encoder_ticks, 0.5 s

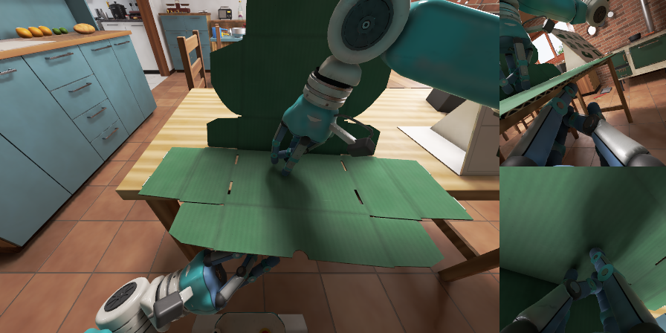R joints 47 29 -52 104 56 -91 -6, 412 -78 793, 5 21 -98, 25 94 22, 0, tips 0 20 111, 21 0 132, 0 24 131, -18 0 131. L joints -18 -8 -14 81 105 -72 -12, 254 -22 737, 29 -92 26, -91 -19 36, 0, tips 0 -21 112, 18 0 131, 0 -25 131, -18 0 131. Torso joints 414. Base. Head 0 43. Camera 159 0 1012, 73 0 -68, 0 -100 0
2584,2379,1458,3235,2691,1017,1976,0,0,20,111,21,0,132,0,24,131,-18,0,131,1842,1955,1884,2967,3246,1229,1908,0,0,-21,112,18,0,131,0,-25,131,-18,0,131,414,0,0,2048,2049,2537

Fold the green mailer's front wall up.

2581,2378,1454,3231,2684,1022,1974,0,0,21,110,16,0,129,0,21,130,-18,0,131,1790,2004,1813,3241,3061,1359,2174,0,0,-23,109,18,0,131,0,-22,130,-18,0,131,414,0,0,2048,2048,2536
